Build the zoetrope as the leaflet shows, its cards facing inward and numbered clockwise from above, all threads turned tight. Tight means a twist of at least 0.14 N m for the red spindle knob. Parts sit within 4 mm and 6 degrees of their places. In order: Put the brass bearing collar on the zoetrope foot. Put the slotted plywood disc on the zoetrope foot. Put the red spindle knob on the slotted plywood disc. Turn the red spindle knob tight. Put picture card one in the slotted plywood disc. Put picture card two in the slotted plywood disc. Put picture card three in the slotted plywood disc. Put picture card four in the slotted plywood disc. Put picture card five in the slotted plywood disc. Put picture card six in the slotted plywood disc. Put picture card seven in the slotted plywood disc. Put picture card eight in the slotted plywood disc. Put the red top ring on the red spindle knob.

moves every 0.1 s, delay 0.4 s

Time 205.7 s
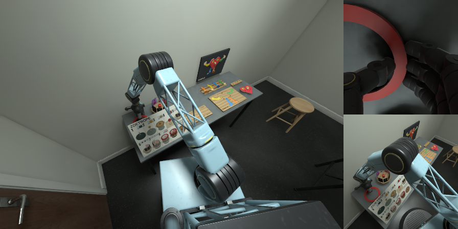C554 R422725408500600500473500596014t500481675i530513677m500518678r470514677e480569358

R501470501500498499500
R501461501500495499500
R502453501499492500500
R505449502499488500500
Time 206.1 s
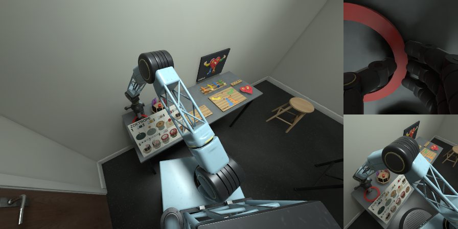C554 R422722408500600500473500596012t500482674i530513677m500518678r470512676e481567357

R508449505499485500500
R509450506500484499500
R515457510500483499500
R520468515499483499500
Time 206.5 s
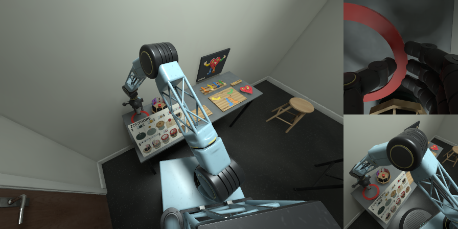C554 R422707408500600501466499594012t500482674i530513677m500518678r470512676e486557353

R526480521499483500500
R529488527499482500500
R532494529499482500500e528505517
R534500531499482499500e528508519
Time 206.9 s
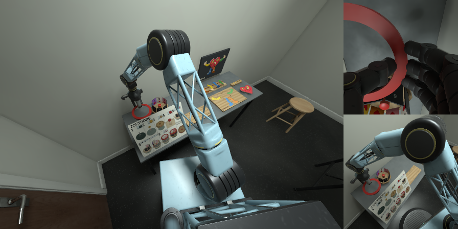C554 R425689410500600501449499586012t500482674i530513677m500518678r470512676e495547350

R533503529500483499500
R530505527500485500500
R524508521500489500500
R515511514500494500500
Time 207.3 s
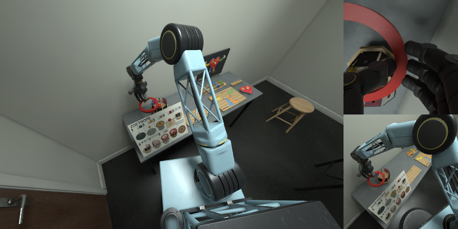C554 R438680421500600500426500568012t500482674i530513677m500518678r470512676e506546355

R507510506
R502506501
hold
R500499500
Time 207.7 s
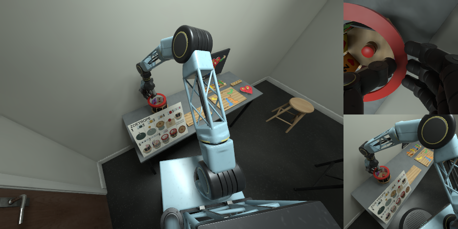C554 R449682431500600500414500552012t500482674i530513677m500518678r470512676e516550361

hold
hold
R501503500
R502507500501500501500
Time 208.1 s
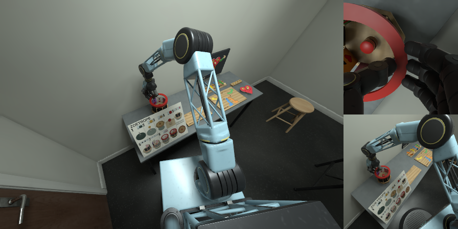C554 R452686433500600500413500549012t500482674i530513677m500518678r470512676e516552363

R503509500
R503508499501500501500
R501508499
R501508499
R500508500
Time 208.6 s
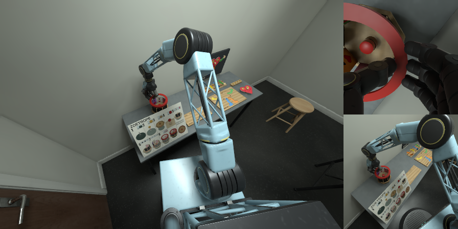C554 R452687434500600501413499549012t500482674i530513677m500518678r470512676e516552363

R501507500t500525488i500487494
R500507500
R500507500
hold
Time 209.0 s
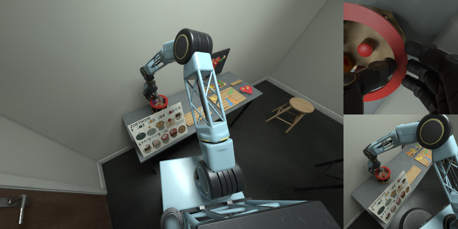C554 R453691433499600502413498549012t500482674i530513677m500518678r470512676e517553363

R501501500
hold
hold
R500500500
